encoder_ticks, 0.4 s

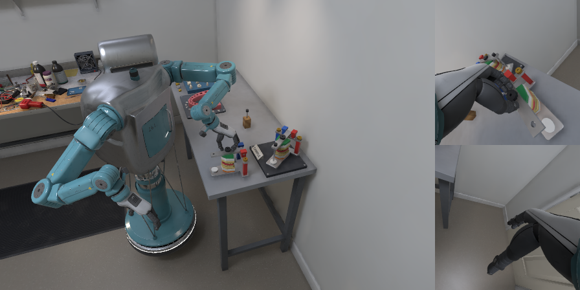R joints -26 47 44 144 58 -86 19, 318 -395 112, -9 0 -100, 100 0 -9, 96, tips 15 -12 123, 21 106 124, 4 106 125. L joints 103 15 -99 112 60 -102 124, 472 50 144, 0 0 -100, -88 -47 0, 33, tips 15 -23 125, 24 -71 126, 7 -71 126. Torso joints 270. Base. Camera 828 -822 963, -32 69 -65, 92 39 -4
1751,2586,2545,3684,2705,1066,2259,96,15,-12,123,21,106,124,4,106,125,3217,2219,920,3321,2727,885,3456,33,15,-23,125,24,-71,126,7,-71,126,270,0,0,2048

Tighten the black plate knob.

1750,2585,2543,3683,2703,1068,2258,96,15,-12,123,21,106,124,4,106,125,3216,2219,916,3320,2726,890,3455,29,15,-27,125,23,-68,126,7,-68,126,270,0,0,2048
